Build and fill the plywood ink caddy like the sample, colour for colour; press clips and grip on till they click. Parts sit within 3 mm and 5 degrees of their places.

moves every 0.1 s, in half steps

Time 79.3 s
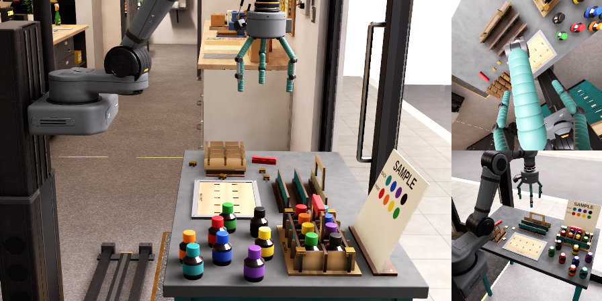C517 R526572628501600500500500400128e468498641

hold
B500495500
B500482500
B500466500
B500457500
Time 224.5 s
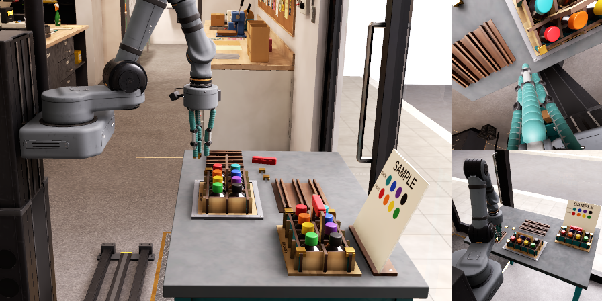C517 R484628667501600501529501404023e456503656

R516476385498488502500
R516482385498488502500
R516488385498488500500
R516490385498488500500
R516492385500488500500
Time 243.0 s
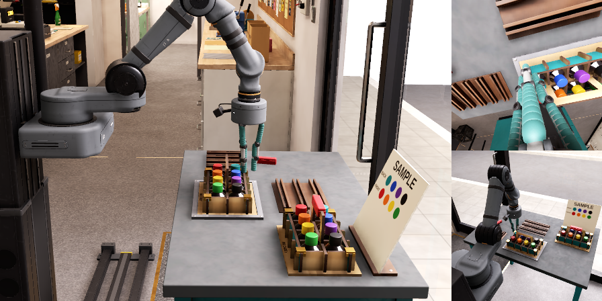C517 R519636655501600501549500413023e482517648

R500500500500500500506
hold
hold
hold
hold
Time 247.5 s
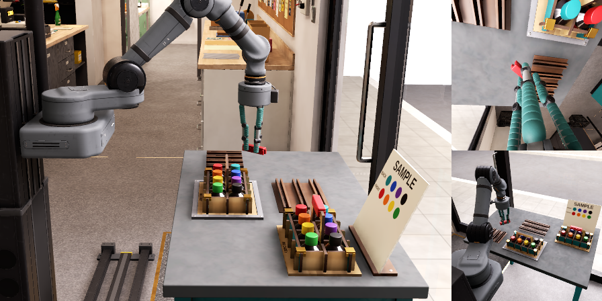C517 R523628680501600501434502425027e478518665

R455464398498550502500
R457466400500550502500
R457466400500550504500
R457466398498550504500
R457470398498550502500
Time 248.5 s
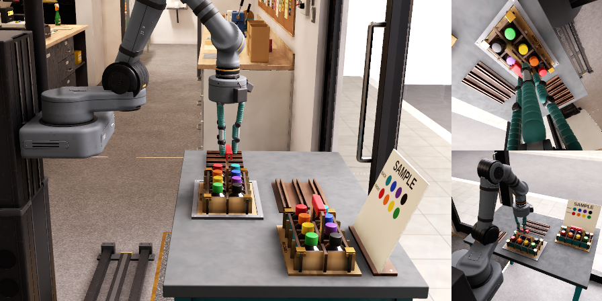C517 R502615631501600501400501498027e458503639

R498512492498504502500
R500506500
hold
hold
hold
hold
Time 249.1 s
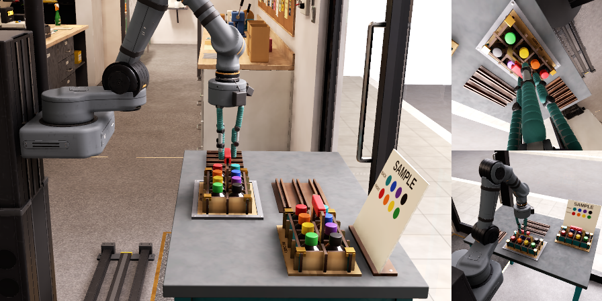C517 R502617630500600500400500500027e459503639

R500504498500500498500
R498508496
R498510496
R500512498
R500516500
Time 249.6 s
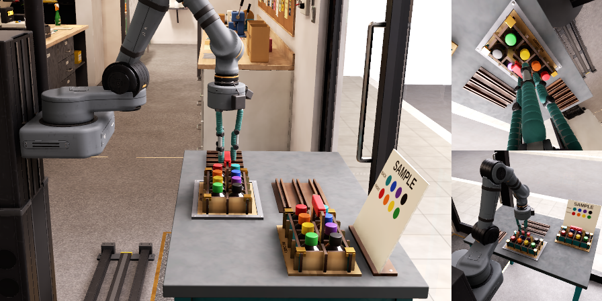C517 R502620629501600500400501500027e460504638

R500516502
R500516502
R500514500
R498518500
R500526500
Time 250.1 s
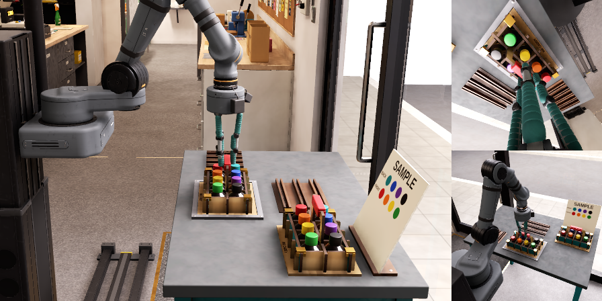C517 R502622629502600500400502500027e462505638

R500526500
hold
hold
R500514500
R500504500500500502512
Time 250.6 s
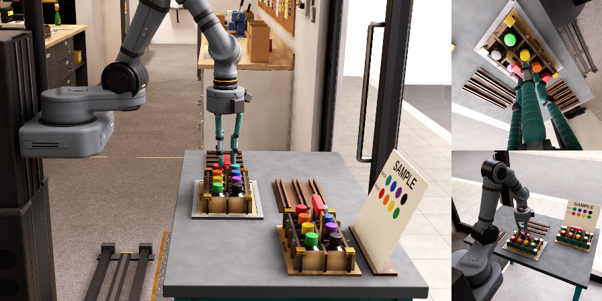C517 R502622629502600500400502500027e462505638

R500502500
R500500500
hold
hold
hold
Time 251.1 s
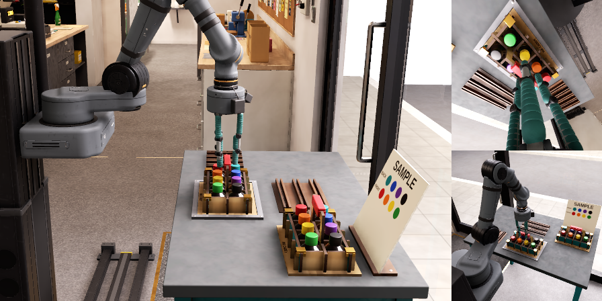C517 R502622629501600500400501500040e462505638

R500474500
R500448500500500500511
R496436500
R490442499500500502524
R488456499
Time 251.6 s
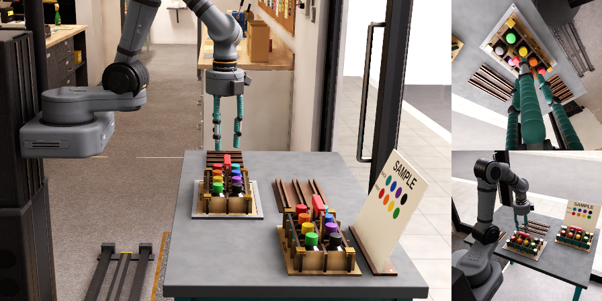C517 R500609629501600500400501500054e453501639

R486472499500500502526
R484478499
R484480499500500500522
R486482499
R486482501500500502520
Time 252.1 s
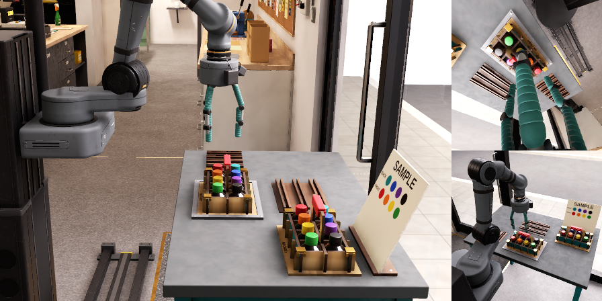C517 R496603629501600500400501500091e446499640

R486480501
R486480499500500502520
R486482499
R486482499500500500518
R488482501
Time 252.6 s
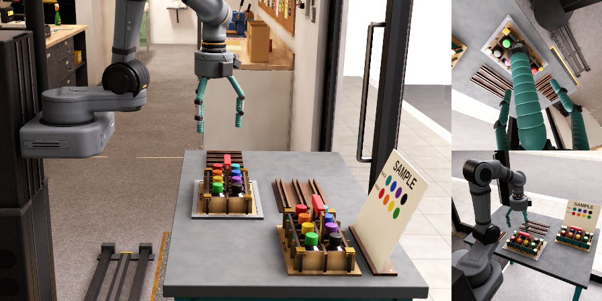C517 R493597629501600500400501500123e441499641

R488484501500500500509
R492490500
R496494500
hold
R500500500
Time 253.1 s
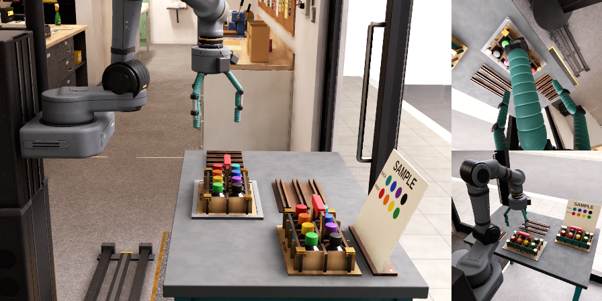C517 R491595629501600500400501500128e438498641

hold
hold
hold
hold
hold
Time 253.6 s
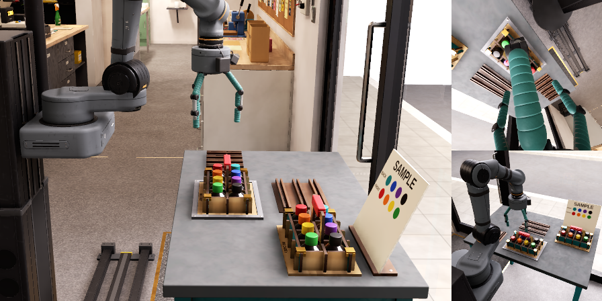C517 R491595629501600500400501500128e438498641

hold
hold
hold
hold
hold
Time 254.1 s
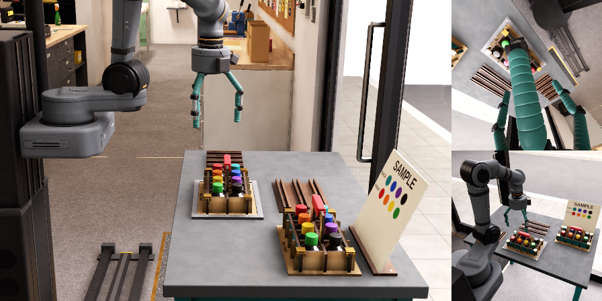C517 R491595629501600500400501500128e438498641

done
